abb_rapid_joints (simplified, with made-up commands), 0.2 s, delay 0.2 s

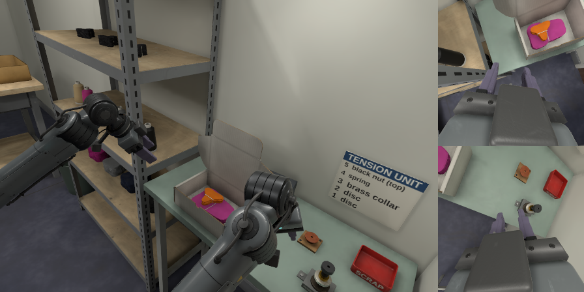R joints 15 3 5 105 -18 -90 -27, 585 -282 975, 50 -7 -86, 54 -76 37, 32. L joints 5 0 -9 121 -1 -90 -22, 529 174 1006, 59 -8 -81, -45 -86 -24, 52. Torso joints 478. Base. Camera 162 -410 1440, 66 55 -51, 67 -73 9
T_ROB_R: MoveAbsJ [14.9,2.6,5.0,105.4,-17.9,-90.3,-26.9], v10, fine, tool0;
T_ROB_R: g_MoveTo 31.7;
T_ROB_L: MoveAbsJ [5.3,-0.1,-8.7,121.0,-1.0,-90.0,-21.6], v10, fine, tool0;
T_ROB_L: g_MoveTo 52.1;
Set_torso [478.0];
Set_base [0.0,0.0,0.0];

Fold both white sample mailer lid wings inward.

T_ROB_R: MoveAbsJ [30.9,-3.6,8.0,90.3,-25.7,-97.8,-41.9], v400, fine, tool0;
T_ROB_L: MoveAbsJ [23.1,-7.7,-2.3,103.8,-10.6,-99.2,-42.3], v400, fine, tool0;
T_ROB_L: g_MoveTo 34.5;
Set_base [0.1,0.0,0.0];
